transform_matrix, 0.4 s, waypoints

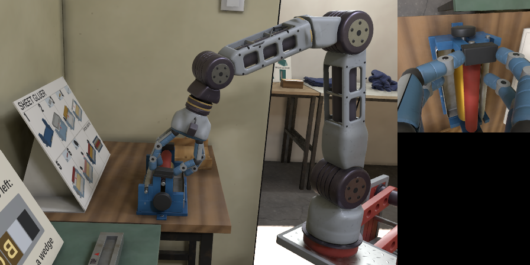R 793 -170 115, 26 -18 -95, 75 -59 31, 37, tips 18 -5 142, 18 49 150, -18 36 147, -18 -36 147. Base. Camera 1341 547 454, -63 -73 -27, -76 64 5
matrix: 0.614 0.747 0.257 0.793 0.790 -0.586 -0.182 -0.170 0.014 0.314 -0.949 0.115; gripper: 0.037; thumb: 0.018 -0.005 0.142; index: 0.018 0.049 0.150; middle: -0.018 0.036 0.147; ring: -0.018 -0.036 0.147
base: 0.000 0.000 0.000

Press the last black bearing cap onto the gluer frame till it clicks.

matrix: 0.614 0.771 0.166 0.795 0.789 -0.605 -0.111 -0.171 0.015 0.199 -0.980 0.116; gripper: 0.023; thumb: 0.018 0.011 0.133; index: 0.018 0.016 0.146
